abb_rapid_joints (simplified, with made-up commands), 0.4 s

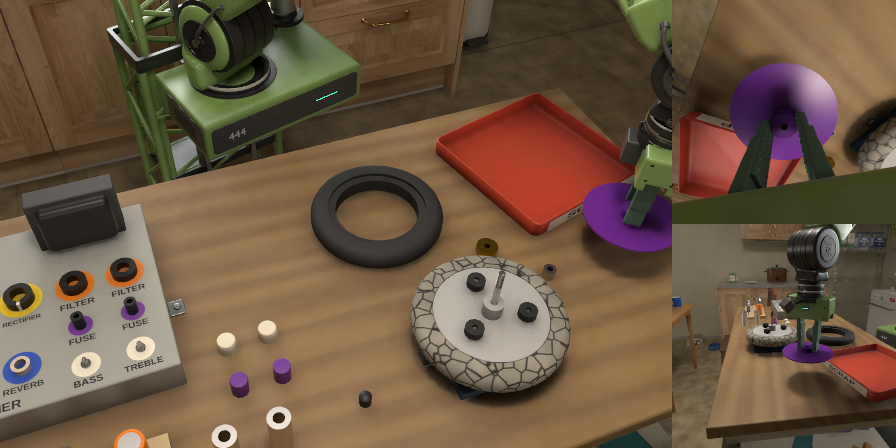R joints -16 35 102 0 44 162, 808 217 84, 0 -1 -100, 57 -82 0, 30. Torso joints 567. Base. Camera 1106 -507 769, -55 40 -73, 58 81 0
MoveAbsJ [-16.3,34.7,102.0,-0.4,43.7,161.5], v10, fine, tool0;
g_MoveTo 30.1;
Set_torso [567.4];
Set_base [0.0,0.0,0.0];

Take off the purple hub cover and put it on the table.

MoveAbsJ [-18.5,38.7,103.1,0.0,38.1,167.1], v200, fine, tool0;
g_MoveTo 0.0;
Set_base [-0.1,-0.2,0.0];
